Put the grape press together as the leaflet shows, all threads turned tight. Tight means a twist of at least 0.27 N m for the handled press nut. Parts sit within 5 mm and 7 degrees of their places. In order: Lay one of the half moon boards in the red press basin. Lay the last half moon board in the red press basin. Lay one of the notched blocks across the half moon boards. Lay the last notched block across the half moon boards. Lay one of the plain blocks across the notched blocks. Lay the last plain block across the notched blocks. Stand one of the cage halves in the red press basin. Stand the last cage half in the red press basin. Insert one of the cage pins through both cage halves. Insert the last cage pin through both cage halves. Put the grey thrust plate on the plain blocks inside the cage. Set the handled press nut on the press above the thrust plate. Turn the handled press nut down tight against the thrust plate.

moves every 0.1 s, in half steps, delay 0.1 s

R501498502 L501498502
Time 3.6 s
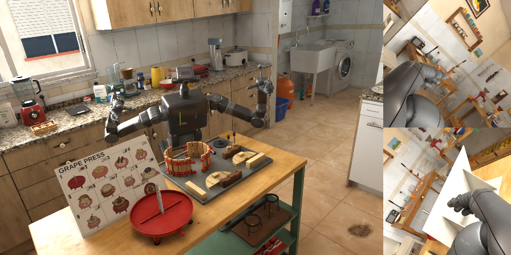C524 R401620588580511442441511420096t515488623i521606624m504606625r487607622l472604602e348681661 L581605602427498432433516572096t515512623i521394624m504394625r487393622l472396602e600684679

R501494502 L499492504
R499482504e503494484 L499480504e499482509
R498468507497500499500e503484478 L498466507497500499500e497466516
R498454507e503470480 L499452509e496454518
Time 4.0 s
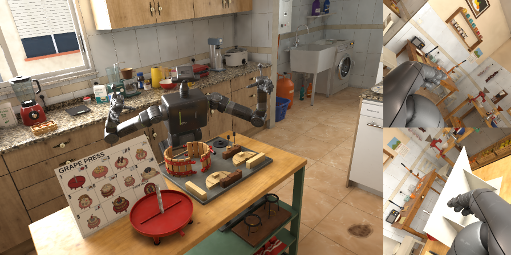C524 R401617588581511442441511420096t515488623i521606624m504606625r487607622l472604602e348680659 L581602603427498432433516572096t515512623i521394624m504394625r487393622l472396602e600683679

R498448507e501458478 L499448504e495446515
R499442504e500450481 L499442504e493440511
R501450502e498452490 L501450502e491448512
R500456500e499456496 L500458500e491454512
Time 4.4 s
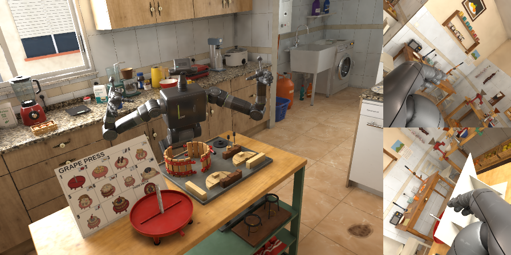C524 R401607589581510442441510420096t515488623i521606624m504606625r487607622l472604602e348672655 L580591604427498432433517572096t515512623i521394624m504394625r487393622l472396602e599672682

R502458499e499458496 L502460499e491454512
R502458499e499460498 L502458499e491454512
R502460499e500460500 L502460499e491456510
R500458500e499460498 L502460499e491456510
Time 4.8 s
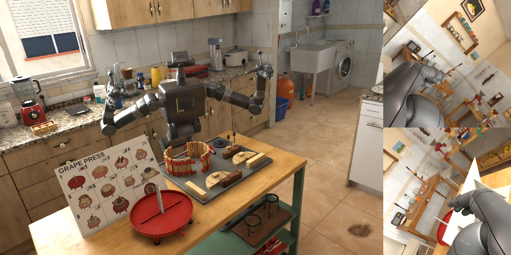C524 R401598589581510442441510420096t515488623i521606624m504606625r487607622l472604602e348663654 L580582604427498432433517572096t515512623i521394624m504394625r487393622l472396602e598662685

R502456499e501458497 L502458499e493454509
R501456497e501456496 L501458497e493454509
R501458497e501458497 L501460497e492456507
R501460497e502460495 L501460497e494456506
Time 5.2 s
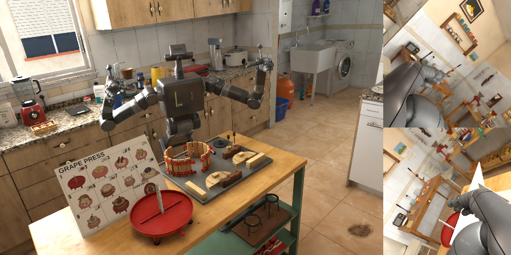C524 R401589589581510442441510420096t515488623i521606624m504606625r487607622l472604602e348655654 L580574603427498432433517572096t515512623i521394624m504394625r487393622l472396602e596652686

R502462499e502464495 L503464497e494460506
R504462499501500502500e504464492 L503466497503500501500e494460506
R503468497e509470495 L503472497e493464509
R503480497e511482494 L501482497e493474511
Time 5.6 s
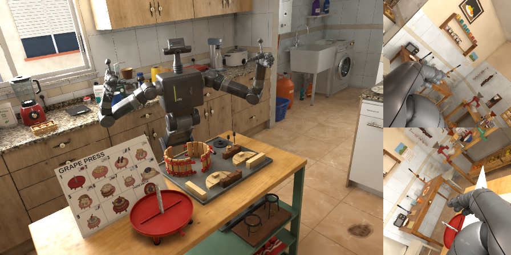C524 R401583589581511442441510420096t515488623i521606624m504606625r487607622l472604602e349647653 L581567603427498432433516572096t515512623i521394624m504394625r487393622l472396602e595644688

R501494497502500499500e509496495
Re504502494 L502502499
hold
hold
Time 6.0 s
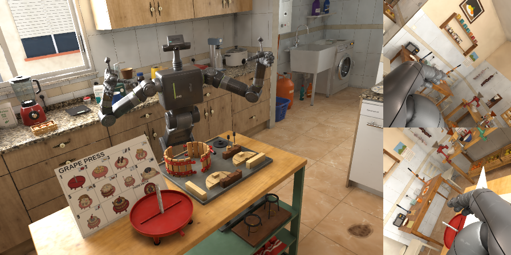C524 R401581588581511442441511420096t515488623i521606624m504606625r487607622l472604602e350645652 L581566602427498432433516572096t515512623i521394624m504394625r487393622l472396602e594641689

hold
B499501499
B497505496
B493512491
B489521485
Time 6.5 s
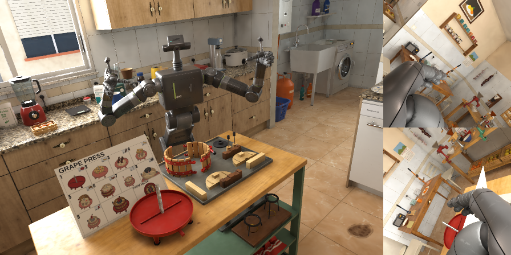C524 R401581588580511442441511420096t515488623i521606624m504606625r487607622l472604602e351645653 L580565602427499432433516572096t515512623i521394624m504394625r487393622l472396602e594641689

L509498507 B484529479
B480537474
B476544469
B473550465
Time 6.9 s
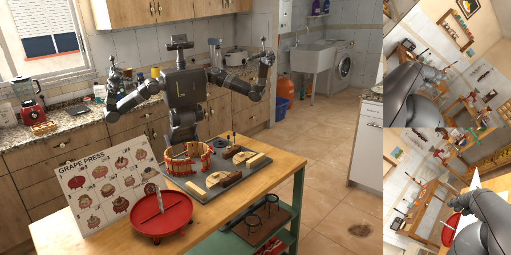C524 R403581602577511437436511424096t515488623i521606624m504606625r487607622l472604602e356645669 L583565606423498436437516576096t515512623i521394624m504394625r487393622l472396602e601641692

B471555461
B469559458
B467562456
B466565454
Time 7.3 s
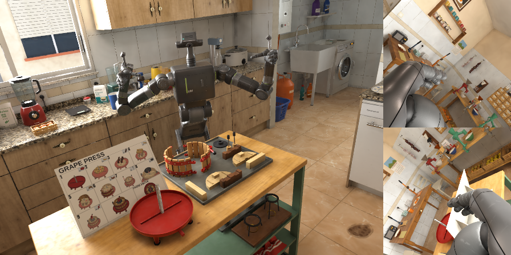C524 R408581629570511429428511431096t515488623i521606624m504606625r487607622l472604602e369645700 L588565613416498445446516582096t515512623i521394624m504394625r487393622l472396602e616641696

B466565454
B466566453
B466564454
B468561457
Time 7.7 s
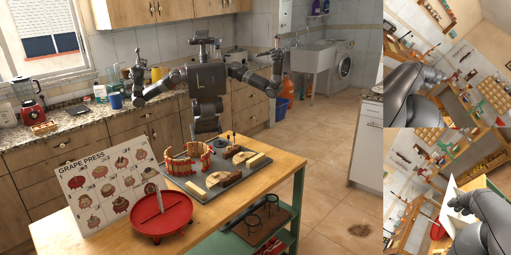C524 R418581657561511422421511440096t515488623i521606624m504606625r487607622l472604602e390645736 L594565620411498455456516588096t515512623i521394624m504394625r487393622l472396602e634641700

B469558459
B472554462
B474549465
B477542470
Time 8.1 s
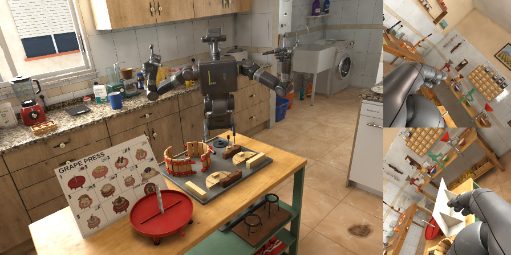C524 R433580687550511414413511451096t515488623i521606624m504606625r487607622l472604602e413645766 L603565627405498468468516593096t515512623i521394624m504394625r487393622l472396602e650641701

R499500496 B481534475
B485527480
B489520485
B494512492
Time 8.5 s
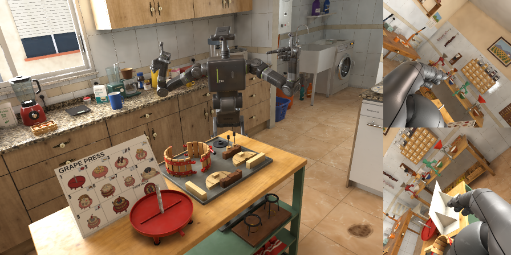C524 R443580702544511411410511457096t515488623i521606624m504606625r487607622l472604602e429645783 L608565630403498474475516595096t515512623i521394624m504394625r487393622l472396602e660641700

hold
B501503499
B504507498
B506513496
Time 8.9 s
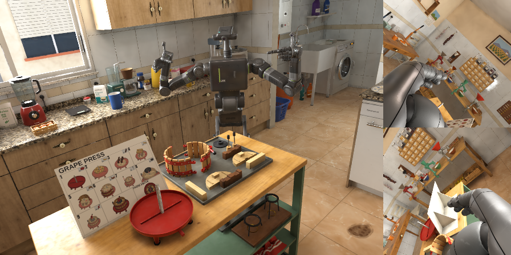C524 R446580706542511410409511459096t515488623i521606624m504606625r487607622l472604602e432645786 L610565631403498477477516596096t515512623i521394624m504394625r487393622l472396602e663641700

B508518494
B510523492
B513527491
B515531490
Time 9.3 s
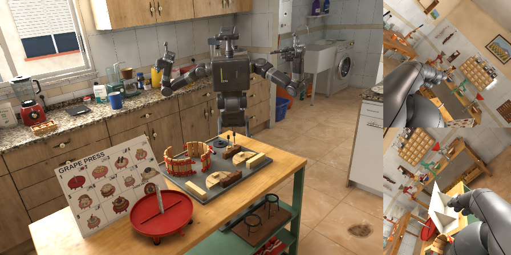C524 R449580704541511409409511460096t515488623i521606624m504606625r487607622l472604602e438645784 L612565627403498478478516596096t515512623i521394624m504394625r487393622l472396602e668641694

B517535489
B519540487
B522544486
B523547484
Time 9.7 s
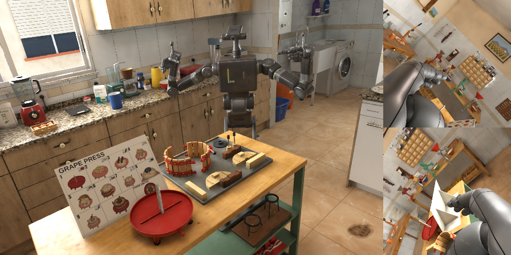C524 R459581700538511408408511463096t515488623i521606624m504606625r487607622l472604602e452645779 L619565617402499481481516597096t515512623i521394624m504394625r487393622l472396602e678641682

B525551483
B526554482
B528556482
B529559481
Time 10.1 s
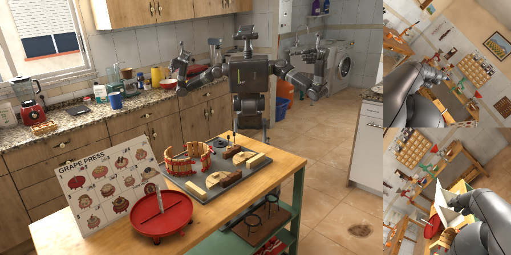C524 R477580691533511406406511468096t515488623i521606624m504606625r487607622l472604602e472645772 L633565600401498486486516598096t515512623i521394624m504394625r487393622l472396602e693641664

B531562480
B532564479
B532565478
B534568477
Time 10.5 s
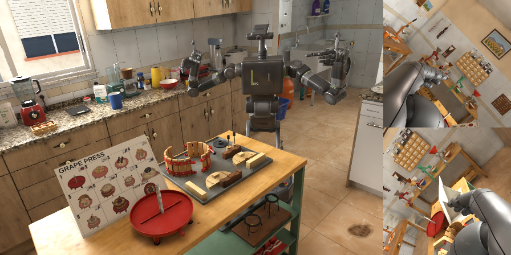C524 R496580680528511405404511473096t515488623i521606624m504606625r487607622l472604602e495645761 L646565581400498492491516598096t515512623i521394624m504394625r487393622l472396602e709641641

B534569477
B535571477
B535572477
B536572477
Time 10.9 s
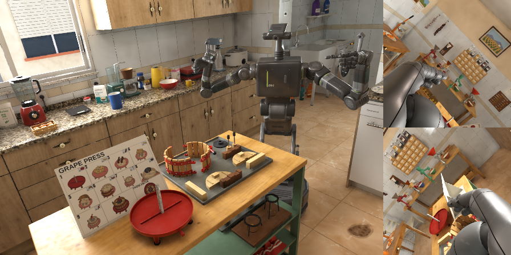C524 R516581667521511403403511480096t515488623i521606624m504606625r487607622l472604602e520645748 L659565558400498498498516599096t515512623i521394624m504394625r487393622l472396602e727641613

B535570477
B535570476
B535570476
B534569478
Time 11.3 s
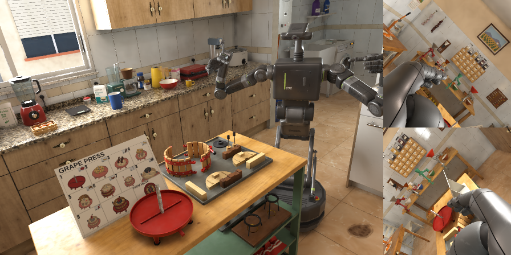C524 R534580653516511402402511486096t515488623i521606624m504606625r487607622l472604602e546645732 L670565536400498504504516599096t515512623i521394624m504394625r487393622l472396602e743641584

B534569478
B533567478
B532563479
B530561480
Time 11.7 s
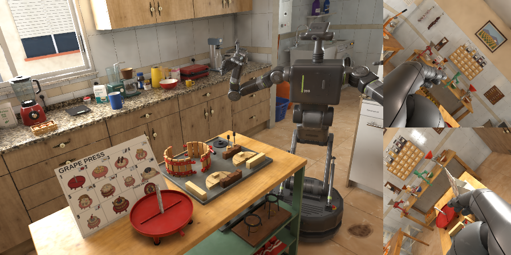C524 R554580635508511401401511493096t515488623i521606624m504606625r487607622l472604602e569645715 L682565508401498511511516598096t515512623i521394624m504394625r487393622l472396602e756641555

B530560480
B528557481
B526554483
B525551483
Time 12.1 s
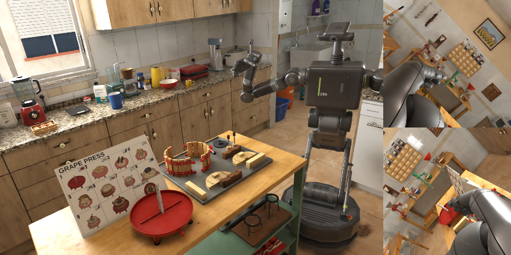C524 R567580622503511401401511498096t515488623i521606624m504606625r487607622l472604602e588645699 L688565489401498516516516597096t515512623i521394624m504394625r487393622l472396602e766641529

B523547484
B521544485
B519540487
B517535489
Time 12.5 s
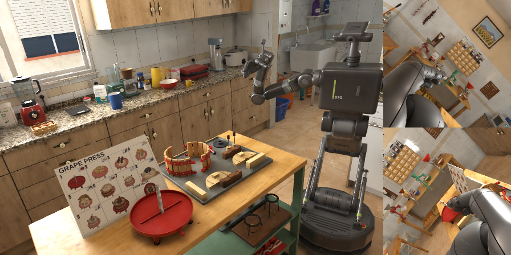C524 R579580609499511401401511503096t515488623i521606624m504606625r487607622l472604602e603645686 L694565470402498521521516597096t515512623i521394624m504394625r487393622l472396602e773641507

B515531490
B513527491
B511523493
B509518495
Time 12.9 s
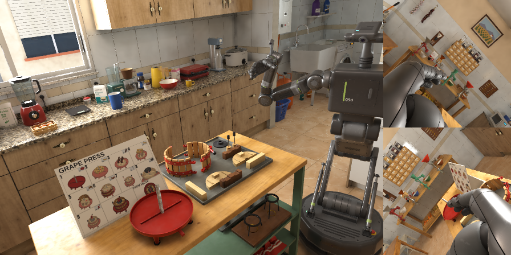C524 R588580599495511401401511506096t515488623i521606624m504606625r487607622l472604602e613645677 L698565456403498524524516596096t515512623i521394624m504394625r487393622l472396602e777641493

B506513496
B504508497
hold
B502503496
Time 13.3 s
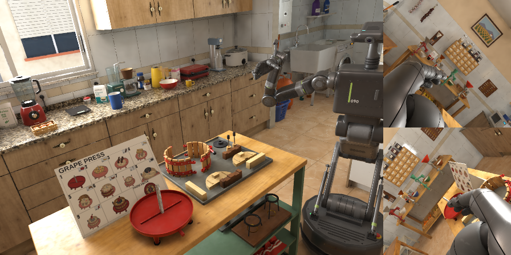C524 R591580595494511401401511507096t515488623i521606624m504606625r487607622l472604602e617645672 L699566451403498526525516596096t515512623i521394624m504394625r487393622l472396602e779641486

B504506488
B508511478
B511517469
B515522460
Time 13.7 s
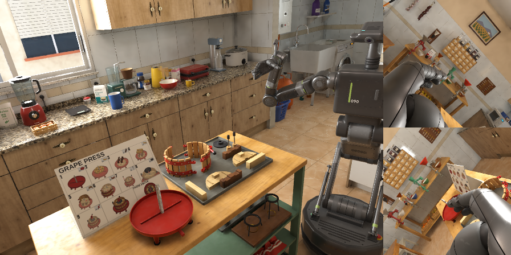C524 R591581597492511401401511509096t515488623i521606624m504606625r487607622l472604602e620645673 L696565451404499528527516595096t515512623i521394624m504394625r487393622l472396602e776641482

B518526453
B521530445
B523533439
B526536431
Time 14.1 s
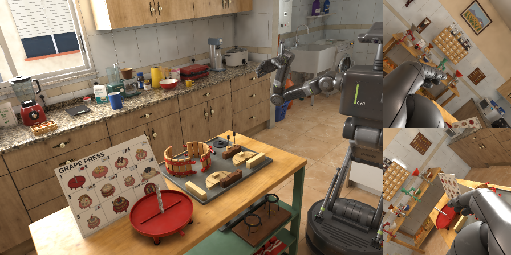C524 R596580602478511403403511523096t515488623i521606624m504606625r487607622l472604602e635645674 L680565443409498541540516590096t515512623i521394624m504394625r487393622l472396602e765641465

B529539426
B531542422
B532543420
B533544416
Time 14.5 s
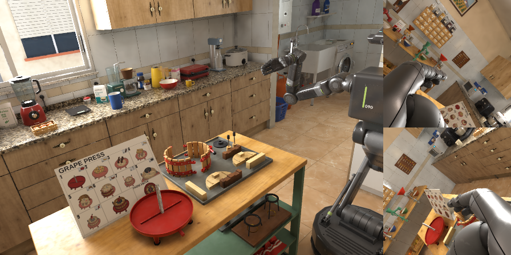C524 R604580610461511409409511540096t515488623i521606624m504606625r487607622l472604602e658645672 L658565438418499557556516582096t515512623i521394624m504394625r487393622l472396602e741641441

B534545413
B534545413
B534545414
B534545414
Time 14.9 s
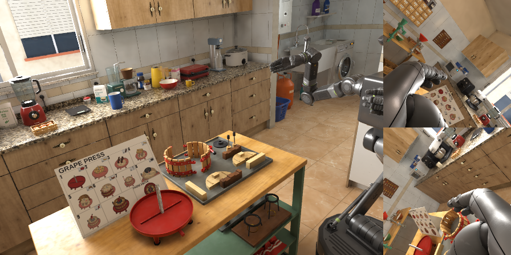C524 R618580616438511422423511563096t515488623i521606624m504606625r487607622l472604602e683645664 L623565436436498577576516564096t515512623i521394624m504394625r487393622l472396602e708641419

B533544417
B532543419
B529540425
B527538429
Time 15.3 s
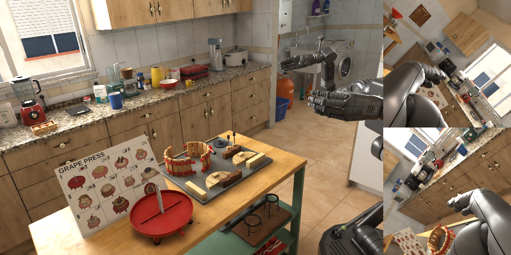C524 R630580619421511439440511580096t515488623i521606624m504606625r487607622l472604602e706645650 L593565443456498590589516544096t515512623i521394624m504394625r487393622l472396602e672641407

B524534437
B522531442
B519527449
B516523457
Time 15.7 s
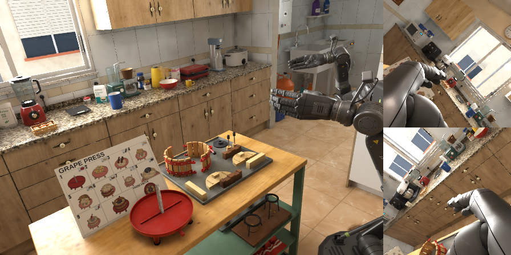C524 R641580620411511456457511589096t515488623i521606624m504606625r487607622l472604602e721645636 L570565454474498596595516526096t515512623i521394624m504394625r487393622l472396602e641641403

B513518466
B510514474
B506509484
hold
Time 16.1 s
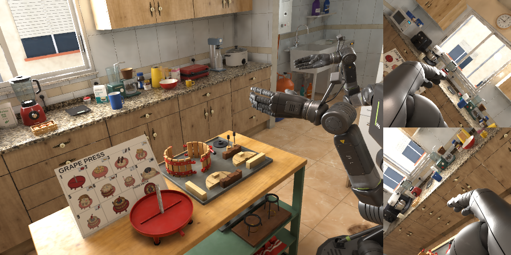C524 R646580619407511465466511594096t515488623i521606624m504606625r487607622l472604602e728645627 L559566462484498599597516516096t515512623i521394624m504394625r487393622l472396602e624641404

hold
hold
hold
hold
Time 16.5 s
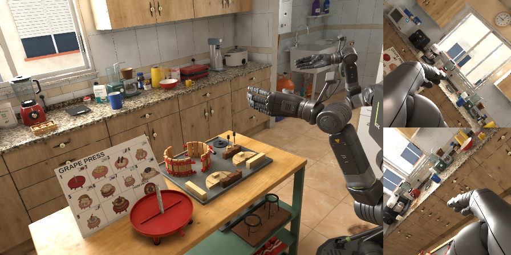C524 R647580619407511466467511594096t515488623i521606624m504606625r487607622l472604602e729645626 L558565463485498599598516515096t515512623i521394624m504394625r487393622l472396602e622641404

hold
hold
B502502500
B506507499
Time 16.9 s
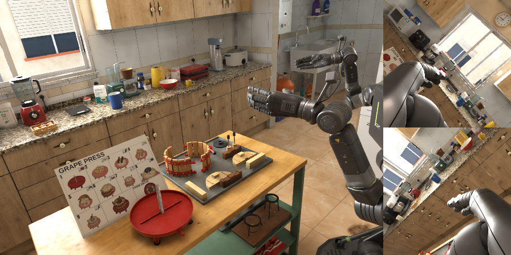C524 R647580620407511466467511594096t515488623i521606624m504606625r487607622l472604602e729645626 L558565463485498599598516515096t515512623i521394624m504394625r487393622l472396602e622641404

B511513498
B515518496
B520523496
B525529495
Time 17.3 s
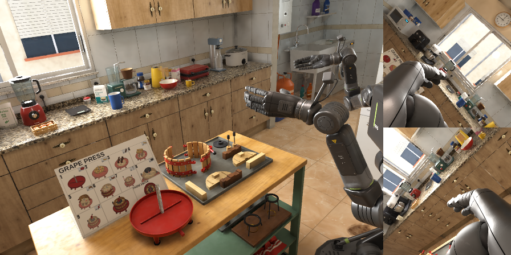C524 R644580617406511467468511594096t515488623i521606624m504606625r487607622l472604602e725645622 L554565461486499599598516514096t515512623i521394624m504394625r487393622l472396602e617641400

B529534494
B532537493
B536541493
B540545492
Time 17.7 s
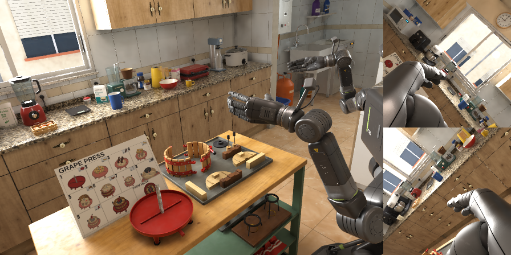C524 R634580608406511468469511594096t515488623i521606624m504606625r487607622l472604602e713645611 L541565454487498599598516513096t515512623i521394624m504394625r487393622l472396602e602641392

B543549491
B545551490
B546554490
B548555490
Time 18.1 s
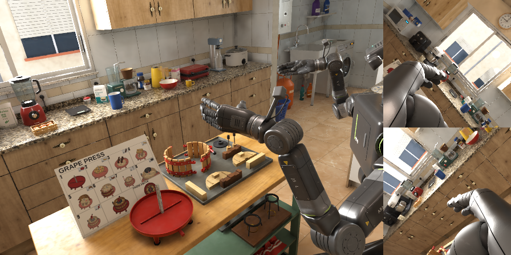C524 R613580593405511471472511595096t515488623i521606624m504606625r487607622l472604602e694645596 L517565441490498599598516510096t515512623i521394624m504394625r487393622l472396602e578641379

B550557490
B550557490
B551559490
B551558490
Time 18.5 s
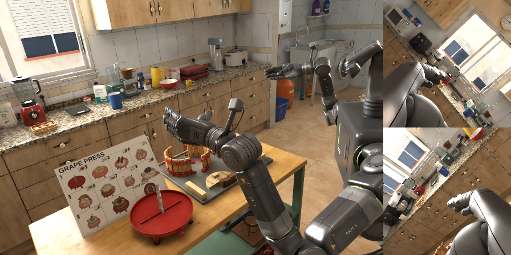C524 R591580578404511473475511596096t515488623i521606624m504606625r487607622l472604602e673645578 L490565429493498600598516508096t515512623i521394624m504394625r487393622l472396602e550641364

B550557490
B548556490
B546553490
B544550491
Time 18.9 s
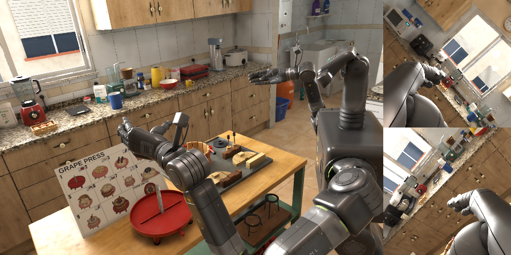C524 R568580562404511476477511597096t515488623i521606624m504606625r487607622l472604602e649645560 L462565416496498600599516505096t515512623i521394624m504394625r487393622l472396602e520641350

B542548491
B538545492
B536542492
B532537493
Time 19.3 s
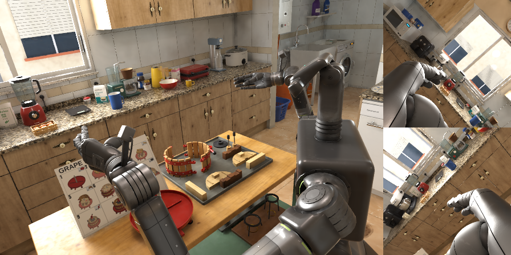C524 R548580550403511479480511597096t515488623i521606624m504606625r487607622l472604602e630645546 L439565407498498600599516502096t515512623i521394624m504394625r487393622l472396602e495641339

B529533494
B525528495
B520523496
B515517497
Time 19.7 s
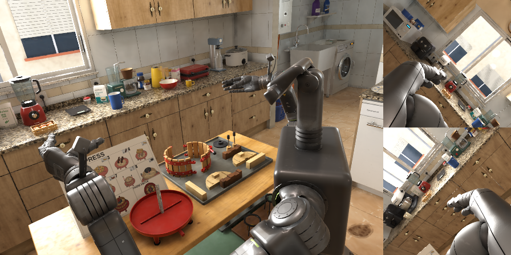C524 R534580542403511480482511598096t515488623i521606624m504606625r487607622l472604602e616645536 L422566400500498600599516500096t515512623i521394624m504394625r487393622l472396602e478641332

B510512498
B505506499
hold
hold
